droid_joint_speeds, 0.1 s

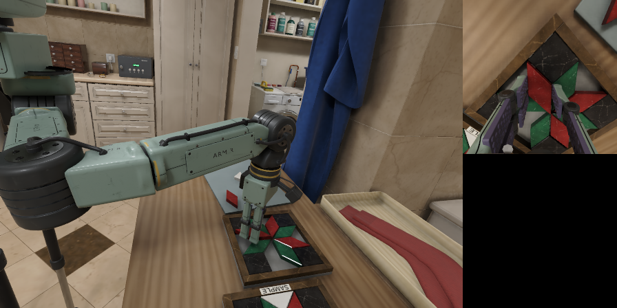R joints 78 91 -83 95 91 -97 -115, 688 -272 42, 0 0 -100, 75 67 0, 33. Torso joints 616. Base. Camera 468 -664 422, 31 86 -40, 95 -30 10

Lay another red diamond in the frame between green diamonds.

[0.00, 0.00, 0.00, 0.00, 0.00, 0.00, 0.00, 0.79, 0.000, 0.000, 0.000, 0.00]
